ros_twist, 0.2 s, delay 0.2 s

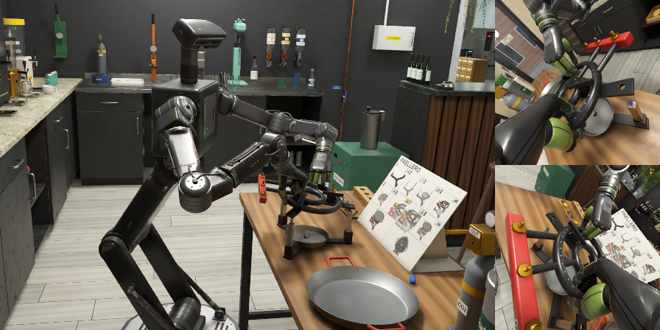R 421 -178 175, 1 -8 -100, 63 77 -6, 14, tips 17 33 124, 25 62 126, 8 62 125, -10 43 56, -22 41 51. L 499 -4 159, 2 -9 -100, 10 99 -8, 0, tips 16 -43 122, 24 -53 125, 7 -47 122, -10 -43 56, -22 -42 51. Base. Camera 527 -1689 734, -16 95 -28, 98 18 5

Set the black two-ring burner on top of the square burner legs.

right_twist: {linear: {x: -0.001, y: -0.003, z: -0.012}, angular: {x: -0.13, y: -0.20, z: 0.00}}
right_gripper: {position: 0.000}
right_thumb: {thumb_x: 0.000, thumb_y: 0.000, thumb_z: 0.000}
right_index: {index_x: 0.000, index_y: 0.000, index_z: 0.000}
right_middle: {middle_x: 0.000, middle_y: 0.000, middle_z: 0.000}
right_ring: {ring_x: 0.000, ring_y: 0.000, ring_z: 0.000}
right_little: {little_x: 0.000, little_y: 0.000, little_z: 0.000}
left_twist: {linear: {x: 0.005, y: -0.001, z: -0.014}, angular: {x: -0.11, y: -0.22, z: -0.01}}
left_gripper: {position: 0.000}
left_thumb: {thumb_x: -0.005, thumb_y: 0.000, thumb_z: 0.005}
left_index: {index_x: 0.000, index_y: 0.000, index_z: 0.000}
left_middle: {middle_x: 0.000, middle_y: 0.000, middle_z: 0.000}
left_ring: {ring_x: 0.000, ring_y: 0.000, ring_z: 0.000}
left_little: {little_x: 0.000, little_y: 0.000, little_z: 0.000}
cmd_vel: {linear: {x: 0.000, y: 0.000}, angular: {z: 0.00}}
